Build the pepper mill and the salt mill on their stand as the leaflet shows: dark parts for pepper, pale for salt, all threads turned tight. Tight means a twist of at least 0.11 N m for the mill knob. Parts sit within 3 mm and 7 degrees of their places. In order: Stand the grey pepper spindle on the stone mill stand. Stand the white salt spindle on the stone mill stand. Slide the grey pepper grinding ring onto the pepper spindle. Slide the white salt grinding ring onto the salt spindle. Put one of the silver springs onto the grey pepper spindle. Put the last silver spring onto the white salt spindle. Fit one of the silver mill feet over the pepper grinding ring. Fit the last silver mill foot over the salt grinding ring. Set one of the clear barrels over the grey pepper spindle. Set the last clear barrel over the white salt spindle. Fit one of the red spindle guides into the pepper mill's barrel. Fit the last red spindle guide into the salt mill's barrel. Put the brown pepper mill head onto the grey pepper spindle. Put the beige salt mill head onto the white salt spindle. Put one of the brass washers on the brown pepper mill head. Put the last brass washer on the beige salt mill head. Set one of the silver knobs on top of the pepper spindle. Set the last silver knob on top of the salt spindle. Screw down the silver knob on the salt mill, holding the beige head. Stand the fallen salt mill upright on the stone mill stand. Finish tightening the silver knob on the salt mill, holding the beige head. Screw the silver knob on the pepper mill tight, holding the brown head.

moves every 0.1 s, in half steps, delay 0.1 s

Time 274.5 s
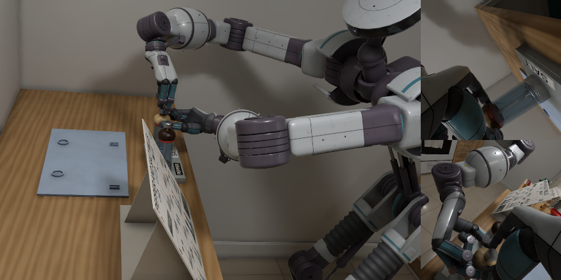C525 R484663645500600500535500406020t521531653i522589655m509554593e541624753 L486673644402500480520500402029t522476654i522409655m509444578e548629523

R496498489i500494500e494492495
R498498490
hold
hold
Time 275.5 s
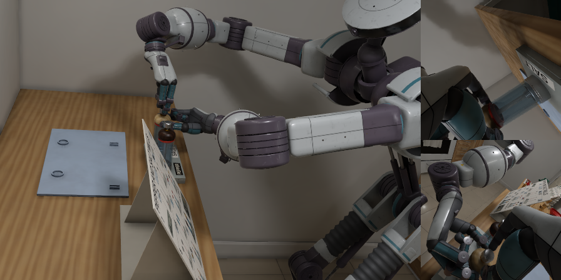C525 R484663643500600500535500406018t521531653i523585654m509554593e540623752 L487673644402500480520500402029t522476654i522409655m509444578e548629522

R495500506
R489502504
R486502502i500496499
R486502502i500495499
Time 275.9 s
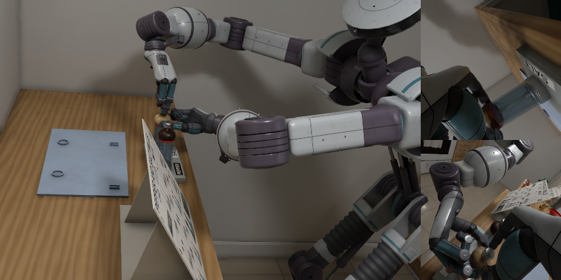C525 R483663644500600500535500406020t521531653i522588655m509554593e540623753 L487673644402500480520500402029t521476654i522409655m509444578e548629523

R487502504i500494499
R489500508i500494499
R488500510i500493499
R490502511
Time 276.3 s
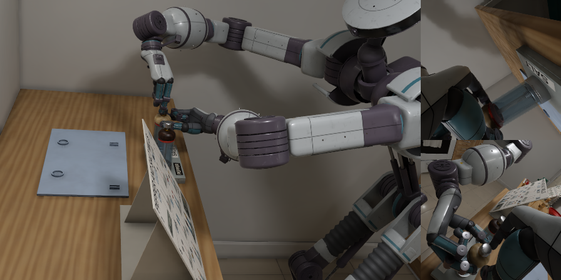C525 R481663645500600500535500406020t521531653i522588655m509554593e539623752 L487673644402500480520500402029t521476653i522409655m509444578e548629523

R492502512i501492499
R496502512i501492499
R497500514
R497502514
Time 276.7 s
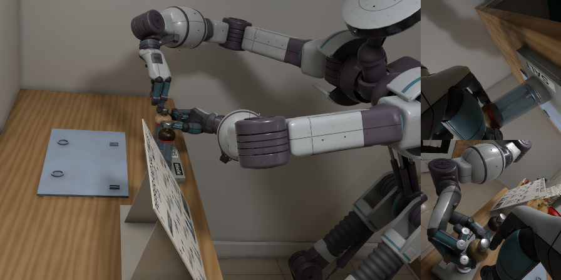C525 R479663647500600500535500406019t521531653i522586655m509554593e540623752 L487673644402500481519500402029t521476653i522409655m509444578e548629523

R499502515
R503502513
R505502512i500499500
R508502511i499501500
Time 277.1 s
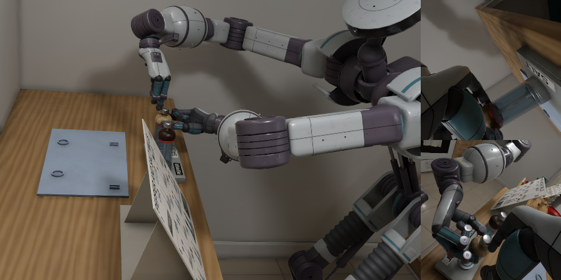C525 R478663649500600500534500406016t521531653i523580654m509554593e541623753 L487673644402500480520500402029t521476654i522409655m509444578e548629523

R508502511i499503501
R509504509i499505501
R510504507i499506501
R513504505i499506501
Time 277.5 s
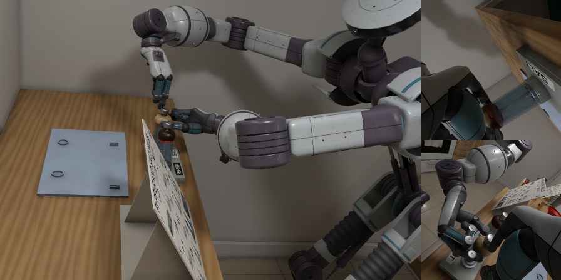C525 R480663651500600500534500406016t521531653i523580654m509554593e542623755 L487673644402500480520500402029t521476654i522410655m509444578e548629522

R514504503i499506501
R513504502i498507501
R512504499i498508501
R513504497i498509501
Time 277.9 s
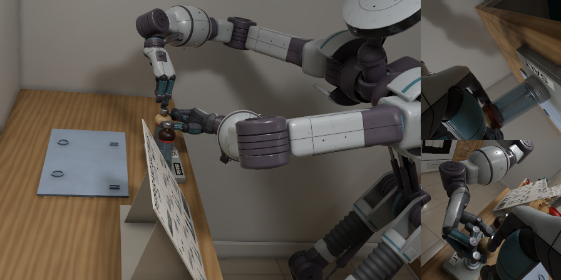C525 R482663653500600500534500406016t521531653i523581654m509554593e544623757 L487673644402500480520500402029t522476654i522410655m509444578e548629522

R514502494
R513502493i498509500
R512502490i498510500
R510502489
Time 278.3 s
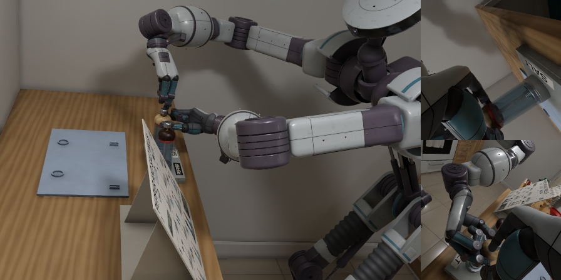C525 R484663652500600500535500406017t521531653i523582654m509554593e545623758 L487673643402500480520500402029t522477654i522410655m509444578e548629522

R509502487i498511501
R507502486i498511502
R506502483i498512502
R501502485e494494495
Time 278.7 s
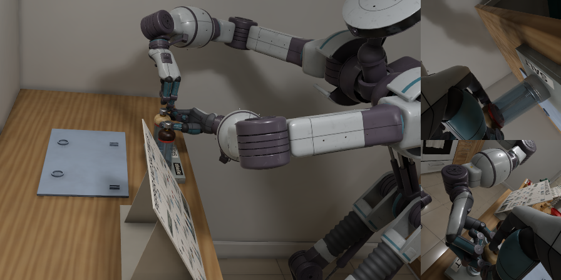C525 R486663651500600500535500406019t521531653i522586654m509554593e545623757 L487673643402499480520500402030t523477654i522410655m509444578e548629522

R499500484
R496498487i499501500
R496500487i499498500
R495502488i500496500
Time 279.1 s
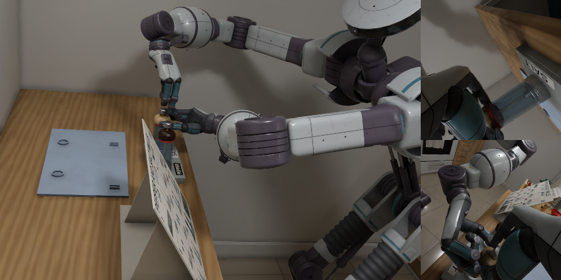C525 R486663648500600500535500406023t521531653i521594655m509554593e544623756 L487673644402500480520500402029t522477654i522410655m509444578e548629522

R494502490i500494500
R491502491i500494499 Lt502466490
R488500492i500494499
R488500492i500494499
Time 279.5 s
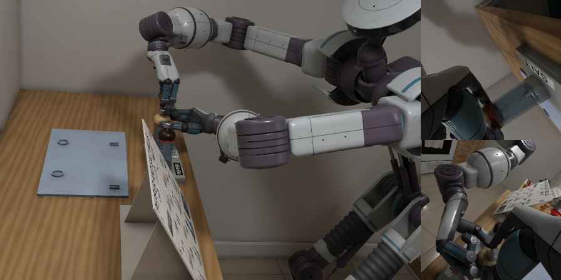C525 R485663646500600500535500406021t521531653i522590656m509554593e542623754 L486673644402500480520500402029t522477654i522410655m509444578e548629522

R488500496i500494499
R487500498i500494499
R486500502i500494499
R486500502i500493499
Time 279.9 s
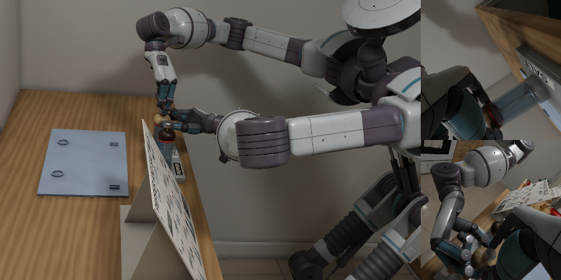C525 R483663644500600500535500406020t521531653i522588655m509554593e540623753 L486673644402500480520500402029t521475653i522409655m509444578e548629523

R487500503
R488500505i500493499
R488500510 Lt504469492
R490502511i500493499
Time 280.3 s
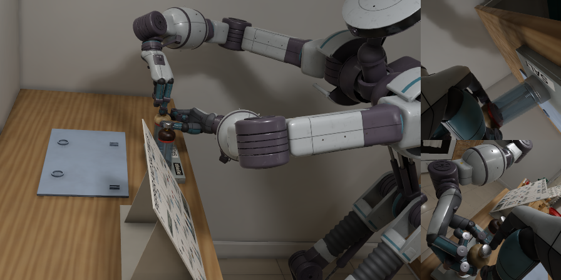C525 R481663645500600500535500406019t521531653i522587655m509554593e539624752 L487673644402500480520500402028t521475653i522408655m509444578e548629523

R492502512i501493499
R494500513
R497500514i501493499
R499500515
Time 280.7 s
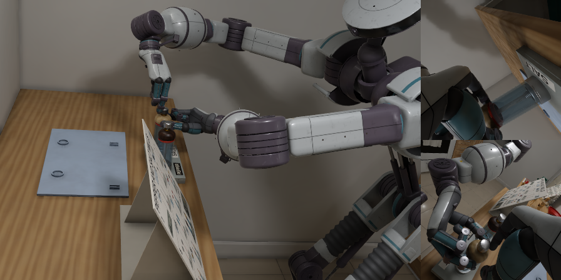C525 R479663646500600500535500406019t521531653i522585655m509554593e539624752 L487673644402500481519500402028t521475653i522408655m509444578e548629523

R499502515
R500502513
R504502513
R507500513
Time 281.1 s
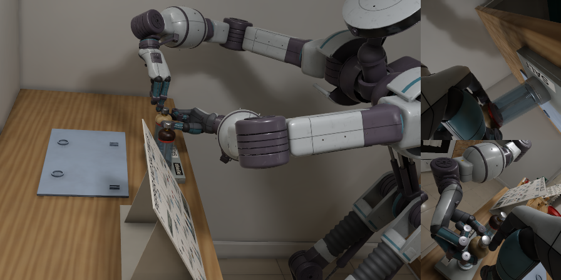C525 R478663649500600500534500406017t521531653i523583655m509554593e540624753 L487673644402500481519500402028t521475653i522409655m509444578e548629523

R509502513i500499499
R510502512i499501500
R511504510i499503500
R513502506i499505501
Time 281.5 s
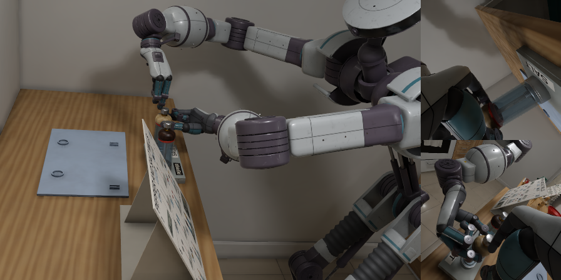C525 R479663651500600500534500406015t521531653i524578653m509554593e542624755 L487673644402500480520500402029t521475653i522409655m509444578e548629522

R513504505i499506501
R514502503i498508501
R515504501i498509501
R514504498i498509501
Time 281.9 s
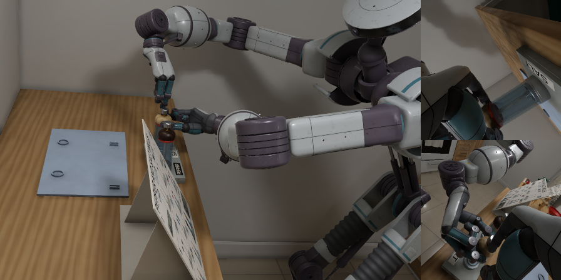C525 R482663652500600500534500406016t521531653i523580654m509554593e544623756 L487673644402500480520500402029t522476653i522409655m509444578e548629522

R513504496i498510502
R513504493i498510502
R513504493i498510502
R512504490i498510501e500494500
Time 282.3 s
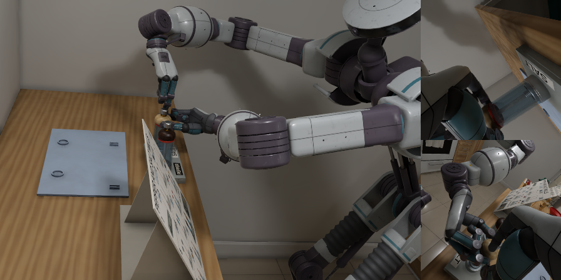C525 R484663652500600500535500406017t521531653i523582654m509554593e545623757 L487673644402499480520500402029t522477653i522410655m509444578e548629522

R509502487i498511501
R507500486
R508502484i498512501
R506502483i498513501
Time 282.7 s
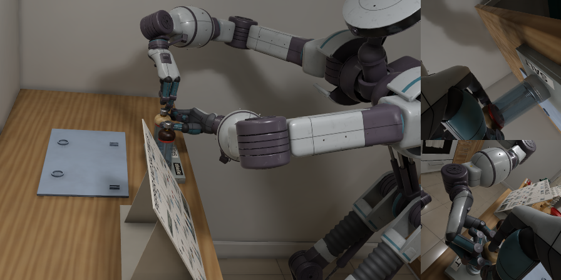C525 R486663651500600500534500406017t521531653i523582654m509554593e545623757 L487673643402499480520500402030t523478653i522412655m509444578e549629522

R502502483i498512501
R496500485 Lt501464491
R496500487i499503500
R496498487i499499500
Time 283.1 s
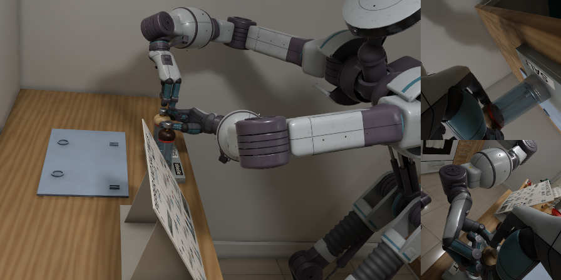C525 R487664649500600500535500406022t521531653i522593655m509554593e544623756 L486673644402499480520500402030t522478653i522411655m509444578e548629522

R495500488i500496500
R494500490i500494500
R491500491i500493500
R490500493i500493500
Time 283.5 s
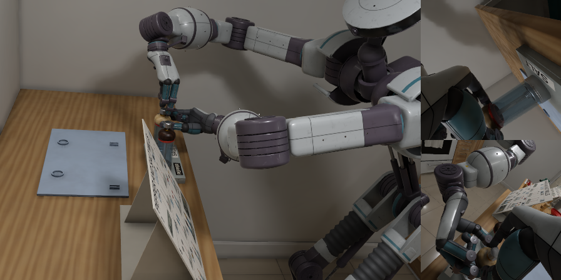C525 R486664646500600500535500406022t521531653i521593656m509554593e542623755 L487673644402500480520500402029t522477653i522410655m509444578e548629522

R491500491i500493499
R494500490i500493499
R496500489i500493499
R496500489i500494499
